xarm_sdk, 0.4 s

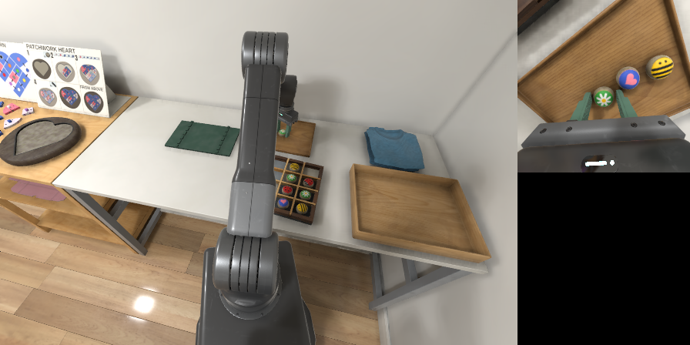R 687 -193 844, 0 0 -100, 76 65 0, 45. Base. Camera -91 -8 1513, 63 -6 -77, -10 -100 0
arm.set_servo_cartesian([687.4, -193.0, 844.4, -179.8, 0.1, 130.9])
arm.set_gripper_position(347)
base.move(0.0, 0.0, 0.0)

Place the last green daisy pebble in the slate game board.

arm.set_servo_cartesian([687.8, -193.6, 844.6, -179.9, 0.1, 130.9])
arm.set_gripper_position(324)
base.move(-0.1, -0.1, 0.0)
